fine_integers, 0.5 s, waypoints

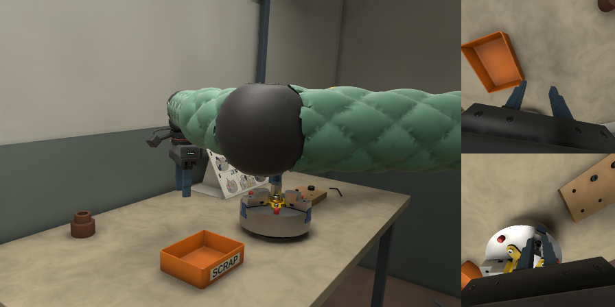R 766 16 127, 0 -1 -100, -34 -94 1, 16. L 850 350 152, 0 0 -100, 87 -50 0, 46. Base. Camera 208 1048 451, 57 -80 -21, -81 -59 5
76649,1630,12728,30885,-5384,-46,1643,85009,35038,15157,27191,15718,-52,4581,0,0,0

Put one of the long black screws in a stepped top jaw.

76414,1954,12728,30362,8007,-72,276,85004,34969,15189,27210,15742,57,4581,-1,2,6
